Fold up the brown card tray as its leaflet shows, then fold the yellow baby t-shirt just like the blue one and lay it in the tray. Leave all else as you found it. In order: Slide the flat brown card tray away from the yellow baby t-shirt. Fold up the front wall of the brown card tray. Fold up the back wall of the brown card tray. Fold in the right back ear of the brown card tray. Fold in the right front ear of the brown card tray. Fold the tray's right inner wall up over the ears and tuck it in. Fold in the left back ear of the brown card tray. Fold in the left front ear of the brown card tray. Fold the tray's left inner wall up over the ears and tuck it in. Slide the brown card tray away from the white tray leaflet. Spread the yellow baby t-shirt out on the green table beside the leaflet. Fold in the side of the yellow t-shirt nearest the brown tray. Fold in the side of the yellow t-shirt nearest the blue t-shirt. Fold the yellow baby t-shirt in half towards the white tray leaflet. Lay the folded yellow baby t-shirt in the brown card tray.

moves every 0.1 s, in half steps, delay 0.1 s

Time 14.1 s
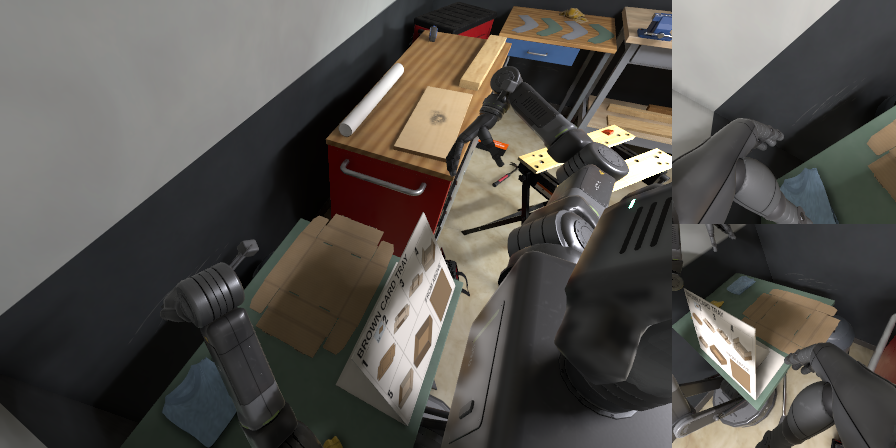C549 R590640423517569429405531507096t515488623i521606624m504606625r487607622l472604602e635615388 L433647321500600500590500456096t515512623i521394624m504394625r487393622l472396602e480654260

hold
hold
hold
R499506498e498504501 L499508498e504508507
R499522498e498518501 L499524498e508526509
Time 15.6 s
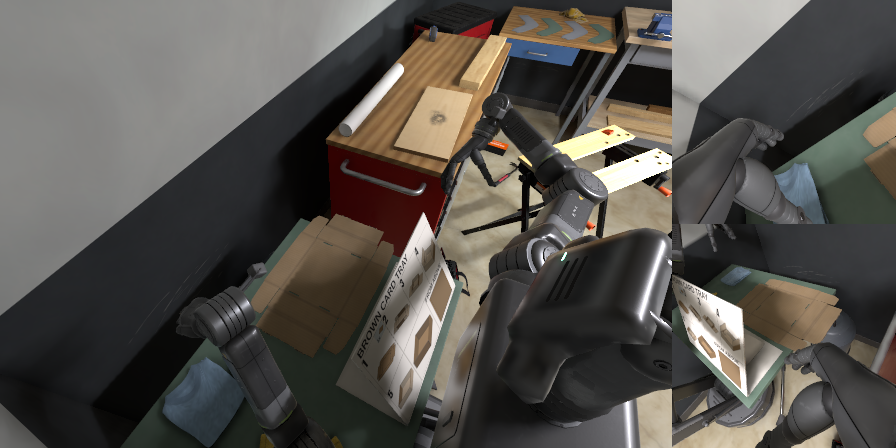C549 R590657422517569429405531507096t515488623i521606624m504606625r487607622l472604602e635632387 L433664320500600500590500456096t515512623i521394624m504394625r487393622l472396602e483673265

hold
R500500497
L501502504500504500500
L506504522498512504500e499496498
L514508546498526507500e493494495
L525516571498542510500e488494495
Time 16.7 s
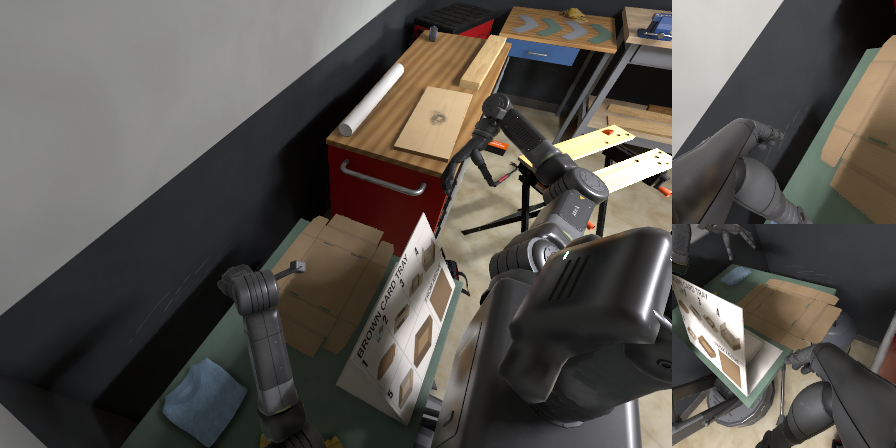C549 R590657422517569429405531507096t515488623i521606624m504606625r487607622l472604602e635632387 L448677349489599500549505413096t515512623i521394624m504394625r487393622l472396602e478670262

L583598552498554491500e482490486
L573596532498544489500e484490488
L560590517499534487500e487492488
L545574506499524487500e488494489
L528554499499516490500e492496494
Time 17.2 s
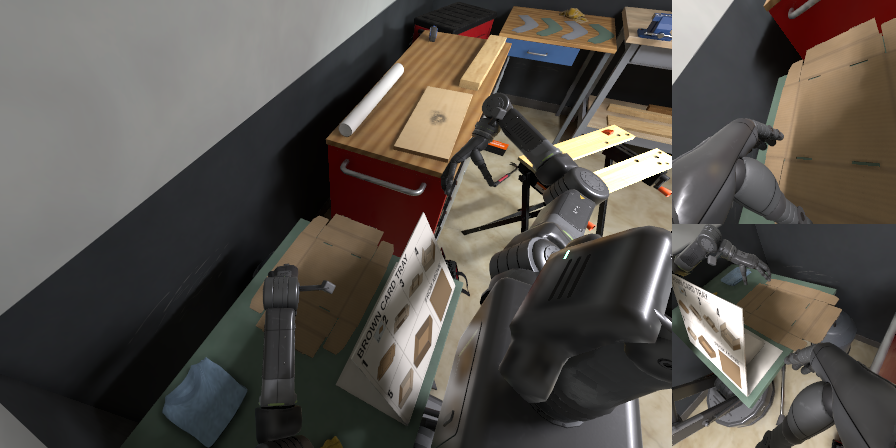C549 R590657422517569429405531507096t515488623i521606624m504606625r487607622l472604602e635631387 L468701359496600500510500400096t515512623i521394624m504394625r487393622l472396602e474668258

L516532497500510494500e495498497
L506512498e499498498
hold
hold
hold
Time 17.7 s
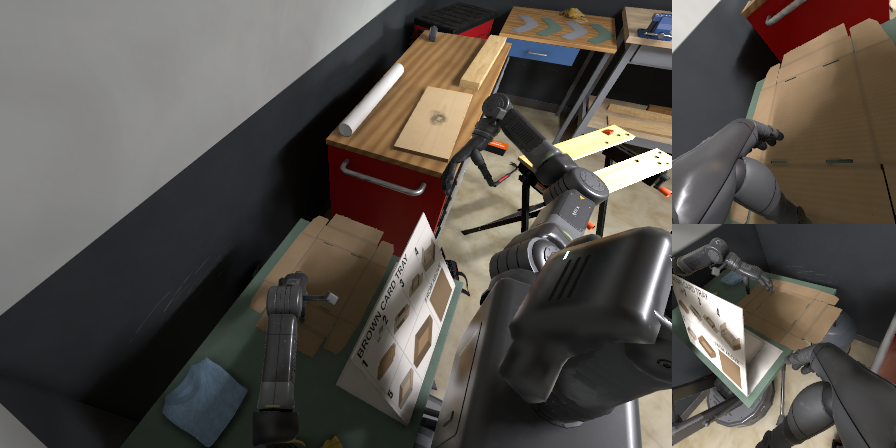C549 R590657422517569429405531507096t515488623i521606624m504606625r487607622l472604602e635631387 L471707359500600500504500400096t515512623i521394624m504394625r487393622l472396602e473668257

hold
hold
L499498498
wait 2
L505506493502508499500
L512514489502518499500
L516520488502524499500
L516520491502524499500
L515520490502524499500
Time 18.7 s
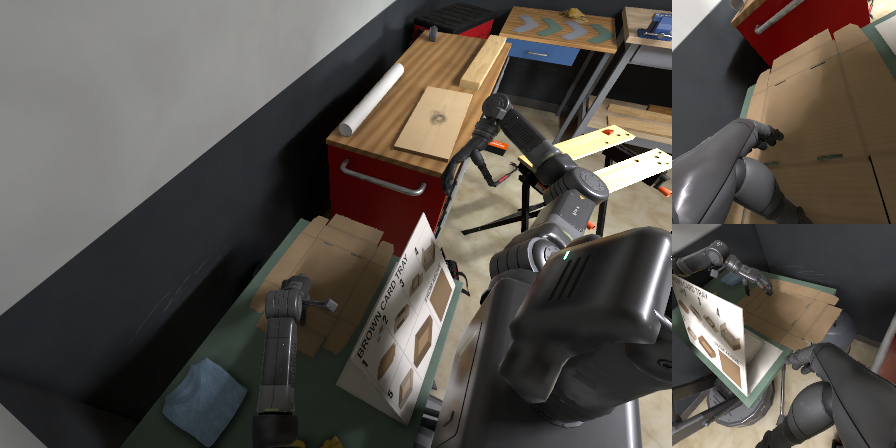C549 R590657422517569429405531507096t515488623i521606624m504606625r487607622l472604602e635631387 L474711358500600501491501400096t515512623i521394624m504394625r487393622l472396602e473669256

L515518490502522499500
hold
L503502497500504500500
hold
hold
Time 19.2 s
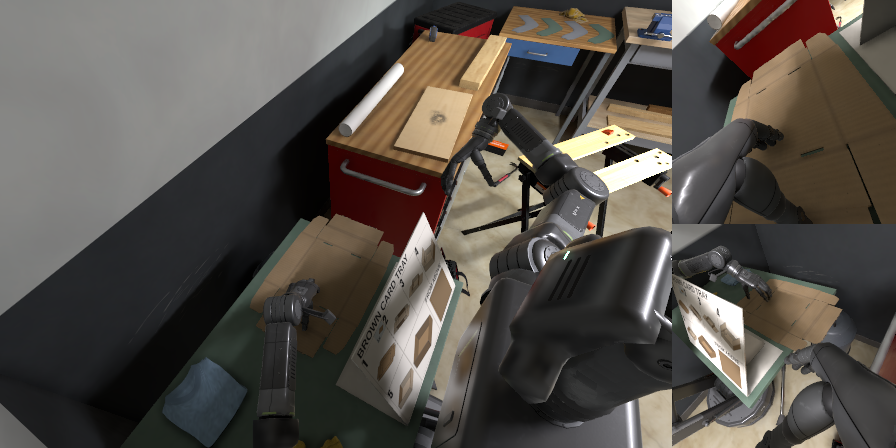C549 R590657422517569429405531507096t515488623i521606624m504606625r487607622l472604602e635631387 L477714356501600501479501402096t515512623i521394624m504394625r487393622l472396602e473669255

hold
L499502498
L499506498
L499508498
L499508498
L499508498
L499508498
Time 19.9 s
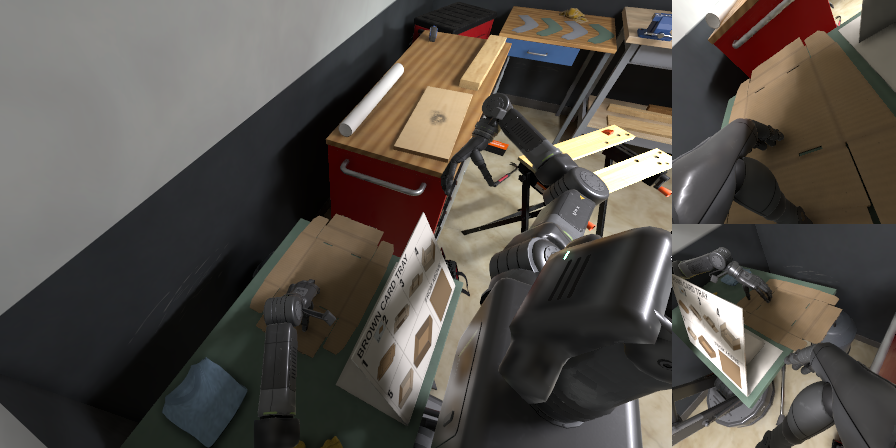C549 R590657422517569429405531507096t515488623i521606624m504606625r487607622l472604602e635631387 L477716356501600501479501402096t515512623i521394624m504394625r487393622l472396602e474670255

L499508498
L499508498
L499498498
hold
hold
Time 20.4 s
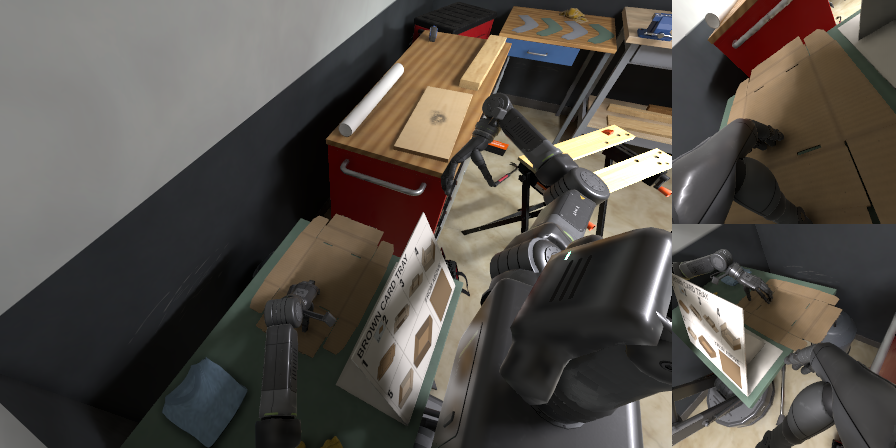C549 R591657422517569429405531507096t515488623i521606624m504606625r487607622l472604602e635631387 L477716356501600502479502402096t515512623i521394624m504394625r487393622l472396602e474670255

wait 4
L499502498
hold
L500504497
L500504500
L504504507
L509504516
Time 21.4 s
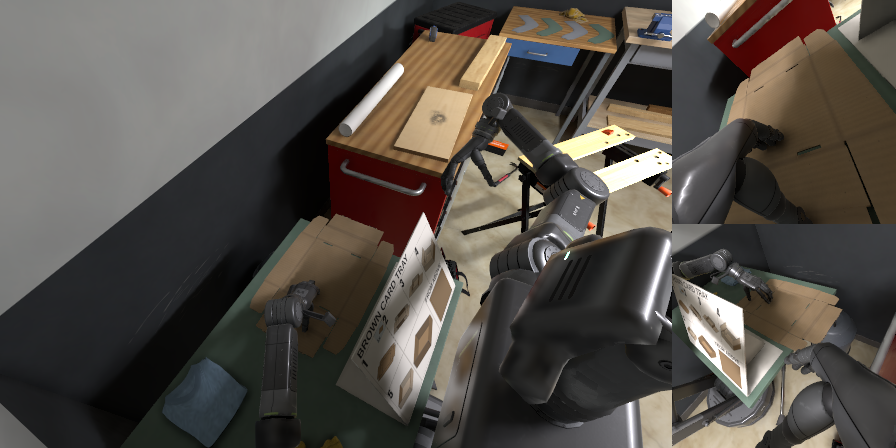C549 R591657422517569429405531507096t515488623i521606624m504606625r487607622l472604602e635631387 L477717357501600502479502402096t515512623i521394624m504395625r487393622l472396602e475670256

L511504522
L511504522
L511504522m500498500
L511504522
L511504522m501497500
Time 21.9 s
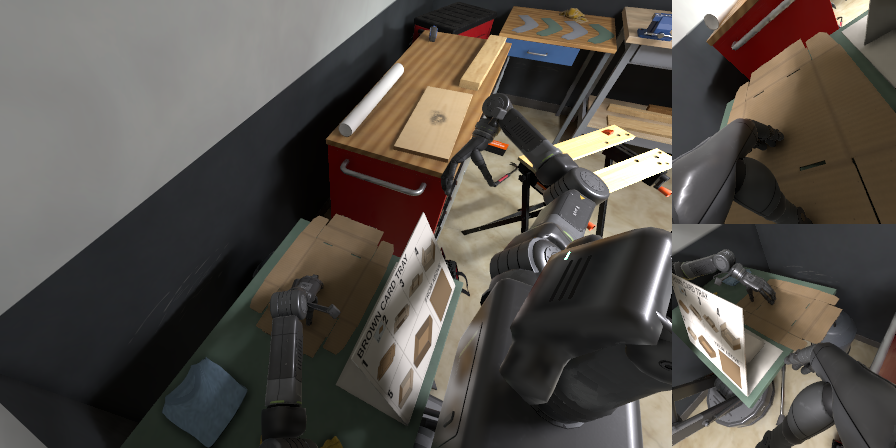C549 R591657422517569429405531507096t515488623i521606624m504606625r487607622l472604602e635631387 L480717363501600502479502402096t515513623i521394624m504395625r487393622l472396602e477670261

L513504521
L513504521
L511504522m500497501
L511502522
L510504520t501499501
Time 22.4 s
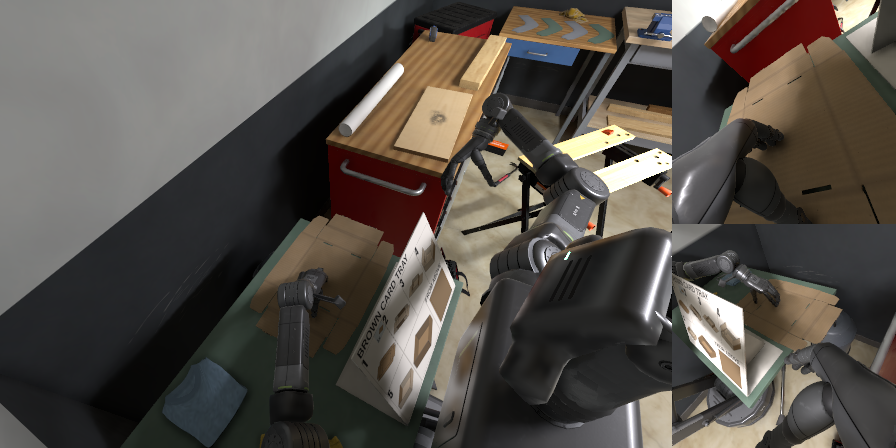C549 R591657422517569429405531507096t515488623i521606624m504606625r487607622l472604602e635631387 L483716369501600502479502402096t515513623i521394624m504394625r487393622l472396602e480668267

L510504520t500499500
L511504522
L511504522m501499500
L509504519
L506504510
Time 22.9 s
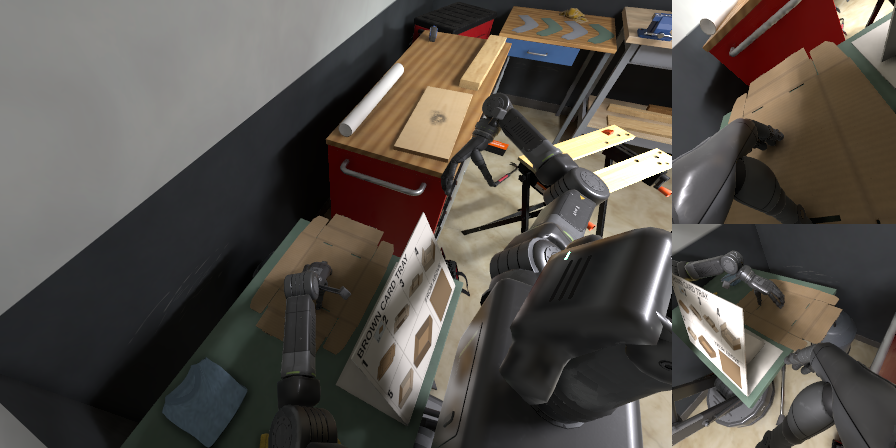C549 R591657422517569429405531507096t515488623i521606624m504606625r487607622l472604602e635631387 L486716375501600502479502402096t515512623i521394624m504393626r487393622l472396602e483666273

L503504503m501499499
hold
hold
L499488498m500499500
L498480494t500498501i500502501m500502501r500502500l500501501e486484502
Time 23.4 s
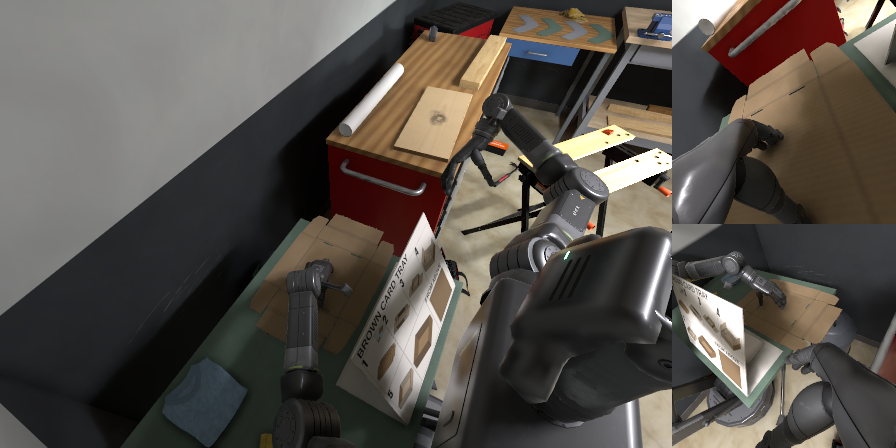C549 R590657422517569429405531507096t515488623i521606624m504606625r487607622l472604602e635632387 L487716376501600502479502402096t515512623i521394624m505393625r487393622l472396602e484666274

L487482479500504500500e470482487
L475492463500506500500t500497501m500504500r500503500l500502501e461486471
L469498453499506499500t500496501i500502501m500501500r500503500l500502501e460486463
L470498451499506499500t500489502i500505501m500501500r500504500l500503502e463484464
L470498454500506500500t500498500i500504500m500504500l500501501e468490464
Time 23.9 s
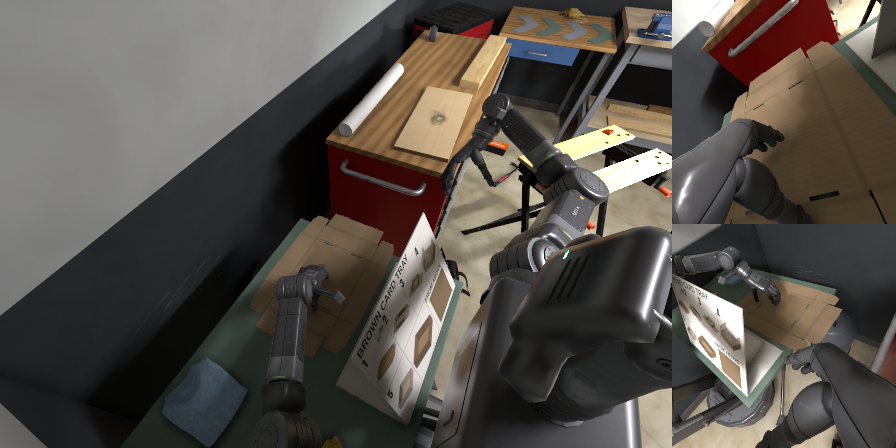C549 R590657422517569429405531507096t515488623i521606624m504606625r487607622l472604602e635631387 L481714367501600501474501403094t515506625i521399626m504396625r488398622l472399604e474662266

L473498454500508500500t500492502i500503501m500503501r500504500l500503502
L472498453497508500500t500502499i500495499m500501500r500502500l501500500
L470498454499506498500t500499499i500497498m500505500r500504500l500504502
L470498454500506500500i500498499m500504500
L472498453500506500500t500498499i500502499m500504500r500505500
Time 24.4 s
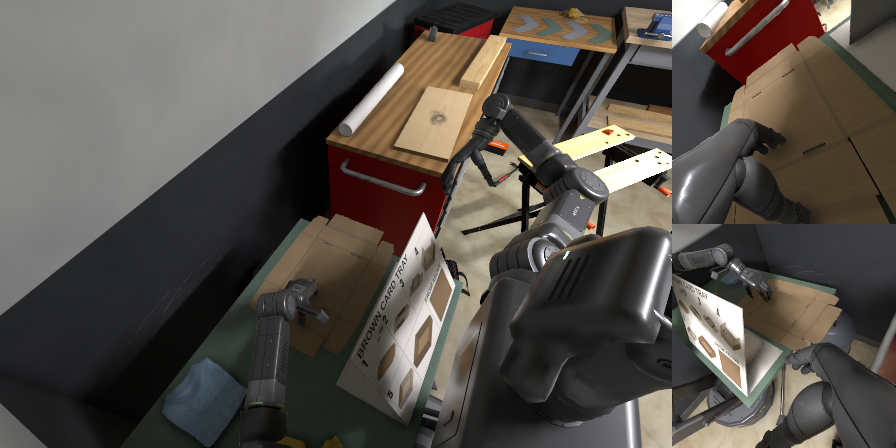C549 R590657422517569429405531507096t515488623i521606624m504606625r487607622l472604602e635632387 L474714355500600501468501405085t515502625i521403627m504402626r488403622l472402606e468662255

L472498453499506498500i500503499m500504500r500503500l500502501
L469500453497506500500t500491501i500496499m500502500r500501500l500501500
L470500454498508501500t499497500i500492498r500502500l500502501
L470498454500508500500t500496500i500498499m500505500r500505500l500504502
L473498454499506498500i500508499l500502501
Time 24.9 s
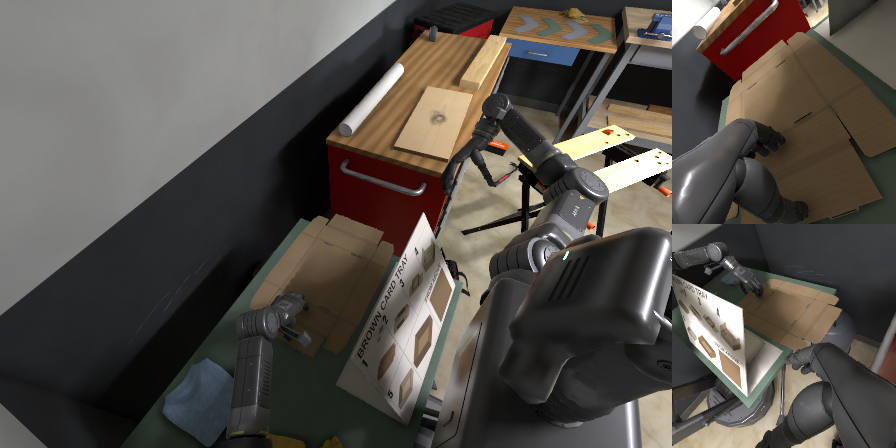C549 R590657422517569429405531507096t515488623i521606624m504606625r487607622l472604602e635631387 L466714343500600500462500407079t515496625i521400626m504405626r488407621l472407608e464662244

L473498454499506498500t500497500i500510500r500505500l500504501
L470498454500506500500i500508499m499505500
L470498454500506500500t500490500i500499500m500503499l500501500
L470498454500506500500t500499500i501500500m500502500r500502500l500502500e489490470
L470498454498508501500t500497500i500504500m500505500r500505500l500504500
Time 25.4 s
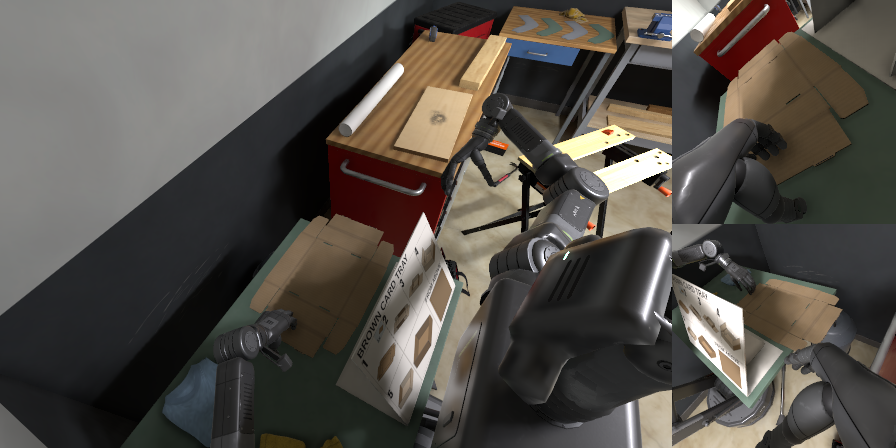C549 R591658422517569429405531507096t515488623i521606624m504606625r487607622l472604602e635631387 L460713333500600500458500409064t515489625i521409626m504412625r488412621l472411609e462662236

L499498499500500500500i500503500
Li500503500
Li500504500
L499500498t500486499i500507500m500504500
Lt502470495i500515499m500508499
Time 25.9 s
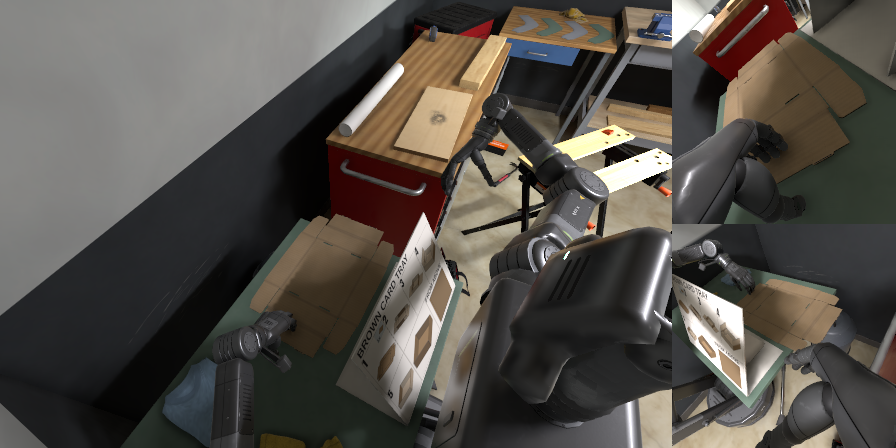C549 R590657422517569429405531507096t515488623i521606624m504606625r487607622l472604602e635631387 L460713332500600500458500409056t515487625i521416626m504417625r488417621l472415609e462662236

Lt500502500i500501500m500499500
Lm500497500e517524507
Li500493500e532546512
Le540550515
Le541546520
